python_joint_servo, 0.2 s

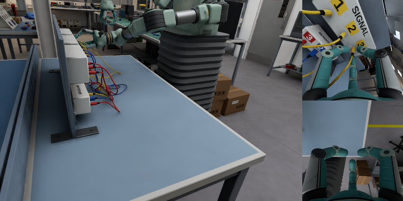R joints 126 45 -126 99 -95 94 -45, 498 -294 229, 0 0 -100, -50 -87 0, 26, tips 0 -21 132, 18 11 132, -18 10 133. L joints 83 4 -112 80 25 -93 -40, 726 -29 175, 100 1 -9, 9 0 100, 23, tips 0 20 146, 16 -9 146, -17 -9 146. Torso joints 399. Base. Camera 839 1050 384, -42 -79 -46, -90 43 8
right.servo_j([2.206, 0.791, -2.205, 1.723, -1.652, 1.632, -0.790])
right.gripper.move(0.026)
right.move_thumb(0.000, -0.021, 0.132)
right.move_index(0.018, 0.011, 0.132)
right.move_middle(-0.018, 0.010, 0.133)
left.servo_j([1.452, 0.067, -1.948, 1.390, 0.430, -1.615, -0.702])
left.gripper.move(0.023)
left.move_thumb(0.000, 0.020, 0.146)
left.move_index(0.016, -0.009, 0.146)
left.move_middle(-0.017, -0.009, 0.146)
torso.move(0.399)
base.move(0.000, 0.000, 0.000)

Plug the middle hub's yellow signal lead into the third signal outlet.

right.move_index(0.019, 0.011, 0.132)
right.move_middle(-0.019, 0.010, 0.133)
left.servo_j([1.452, 0.068, -1.947, 1.394, 0.430, -1.619, -0.701])
left.gripper.move(0.025)
left.move_thumb(0.000, 0.022, 0.146)
left.move_index(0.017, -0.010, 0.146)
left.move_middle(-0.018, -0.011, 0.147)
